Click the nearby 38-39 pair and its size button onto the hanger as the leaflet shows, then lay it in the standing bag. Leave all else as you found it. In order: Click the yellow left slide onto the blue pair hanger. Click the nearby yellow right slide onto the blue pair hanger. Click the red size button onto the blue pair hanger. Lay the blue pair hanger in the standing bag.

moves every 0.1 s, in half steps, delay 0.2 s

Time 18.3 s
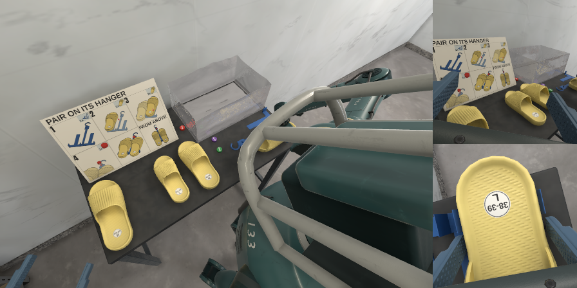C557 R586702397529594519553500415098e622600371 L420627252510508599599512489110e473669194

hold
R500500500500500500460
R500500500500500500460
R500500500500500500460
R500500500500500500490
R500492500500500500490
R500474500500500500490
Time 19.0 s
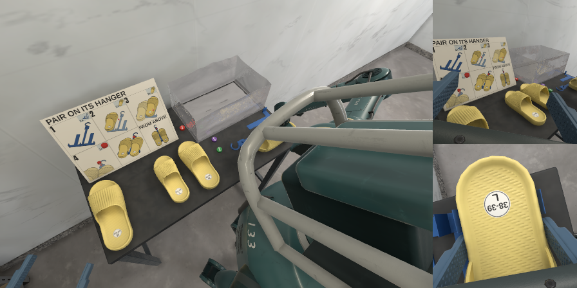C557 R586702397529594519553500415089e622600371 L420627252510508599599512489110e473669194

R500462500
R500460498
R498480500
R498512500498500502500
R500536500
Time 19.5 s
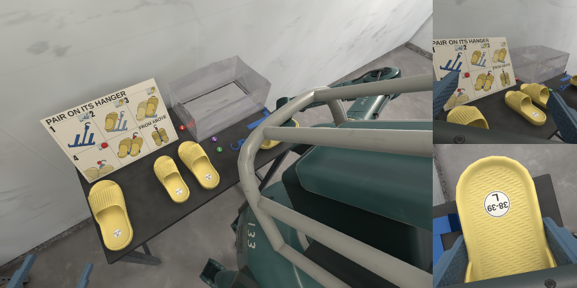C557 R585695397529594519553501415089e625597368 L420627252510507599599512489110e473669194

R500544498
R500542500
R498536500
R500532500
hold
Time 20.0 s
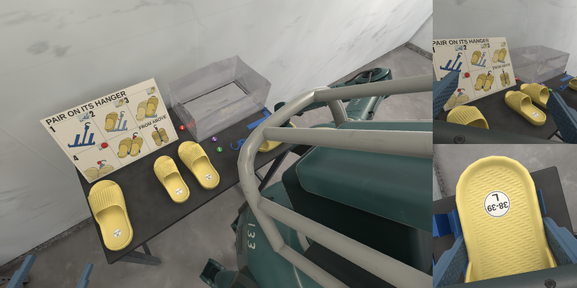C557 R585702397529594519553501415089e622600372 L419627251510507599599512489110e473669194

R500526500
R500512500
R500500500
R500488500
R500482500
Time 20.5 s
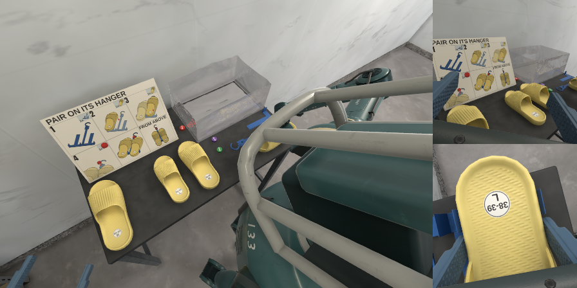C557 R585702397528594519553501415089e622600371 L419627252510507599599512489110e473669194

hold
R500500500
R500514500
R500516500500500500510
R500508500500500500509
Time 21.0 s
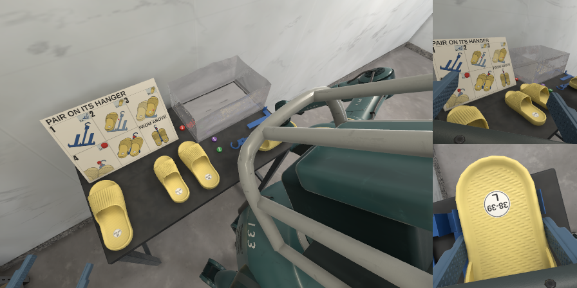C557 R585702397528594518553500415089e623599371 L420627252510508599599512489110e473669194

hold
hold
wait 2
R500482500
R498462500e519490483
R498438500e529484473
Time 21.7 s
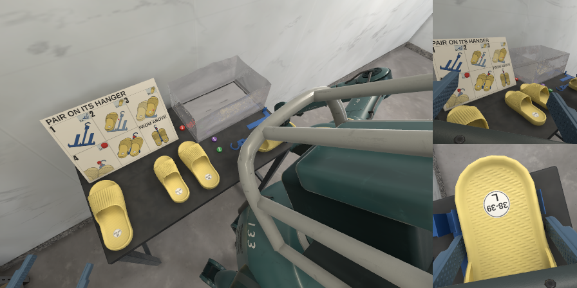C557 R586702397528594518553500415098e623599371 L419627252510508599599512489110e473669194

R493424495500498500500
R474422485500488500500
R455432475500476500500
R439458467502470500500
R430482463502466500503
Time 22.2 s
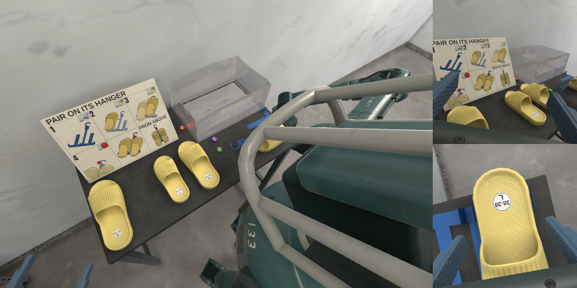C557 R581684395527594520558501419098e629595365 L420627252510507599599512489110e473669194

R428498461500464500500
R428502461500464500500
R428502461502466500500
R427500459502466500500
R427500459500464500500
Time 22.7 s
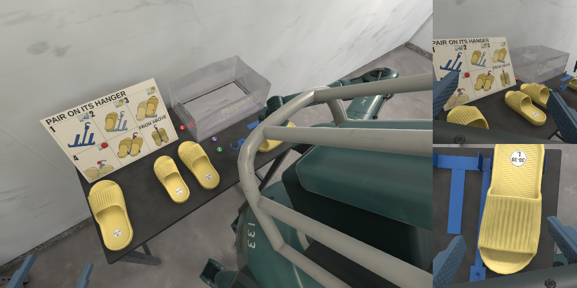C557 R562680385519594529581501442101e620601373 L420627252510508599599512489110e473669194

R428502461500464500500
R428502461502464500500
R425502460502466500500
R427502459500466500500
R428500461500464500500e425530521
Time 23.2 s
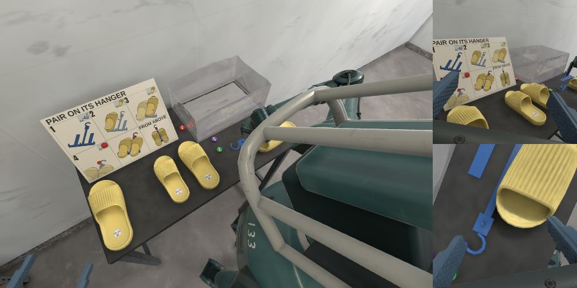C557 R542681374509593535596501472101e603613382 L420627252510508599599512489110e473669194

R428500461502464500500
R426500461502466500500
R427502459500466500500
R427502459500464500503
R427500457500464500500
